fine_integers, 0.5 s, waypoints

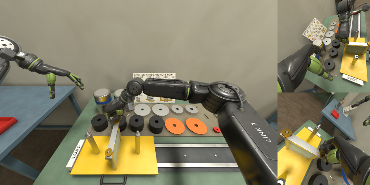R 422 120 227, -2 1 -100, 0 100 1, 2, tips 0 35 124, 30 59 125, 6 44 70, -10 42 62, -22 41 56. L 474 337 373, -19 -15 -97, -64 77 0, 96, tips 15 12 123, 21 -106 124, 4 -106 125, -13 -107 122, -28 -104 102. Base. Head 0 34. Camera 112 3 617, 82 0 -57, 0 -100 0
42211,11969,22729,19,-31186,-95,159,44,3516,12359,3010,5901,12530,624,4449,7000,-991,4192,6178,-2174,4088,5582,47443,33664,37341,9923,-27356,1156,9600,1505,1198,12309,2110,-10565,12424,396,-10618,12530,-1255,-10691,12154,-2814,-10437,10222,0,0,0,12,5999

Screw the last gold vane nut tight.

42231,11927,22733,16,-31187,-93,0,1528,4081,12093,1997,5064,12202,622,4444,7004,-993,4188,6189,-2146,4091,5586,47453,33653,37342,9926,-27367,1146,9600,1505,1196,12309,2110,-10564,12424,396,-10617,12530,-1255,-10691,12154,-2814,-10437,10222,6,3,-1,29,6003
